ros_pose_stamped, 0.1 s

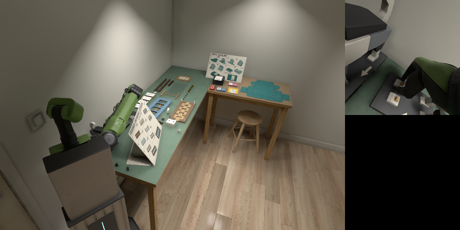R 504 -344 41, -2 -2 -100, 84 54 -3, 7, tips 17 32 124, 15 62 126, 7 45 63, -11 43 55. Base. Camera -801 66 1072, 65 -50 -57, -60 -80 2
pose: {position: {x: 0.5041, y: -0.3444, z: 0.0411}, orientation: {x: -0.477, y: -0.879, z: 0.014, w: 0.003}}
gripper: {position: 0.0067}
thumb: {thumb_x: 0.0166, thumb_y: 0.0316, thumb_z: 0.1238}
index: {index_x: 0.0154, index_y: 0.0615, index_z: 0.1255}
middle: {middle_x: 0.0069, middle_y: 0.0450, middle_z: 0.0630}
ring: {ring_x: -0.0107, ring_y: 0.0435, ring_z: 0.0553}
base: {forward: 0.0000, left: 0.0000, turn_left: 0.000}

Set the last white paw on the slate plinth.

pose: {position: {x: 0.5040, y: -0.3447, z: 0.0389}, orientation: {x: -0.483, y: -0.876, z: 0.018, w: 0.004}}
gripper: {position: 0.0000}
thumb: {thumb_x: 0.0176, thumb_y: 0.0425, thumb_z: 0.1204}
index: {index_x: 0.0176, index_y: 0.0500, index_z: 0.1221}
middle: {middle_x: 0.0069, middle_y: 0.0451, middle_z: 0.0630}
ring: {ring_x: -0.0108, ring_y: 0.0435, ring_z: 0.0552}
base: {forward: -0.0001, left: 0.0000, turn_left: 0.000}
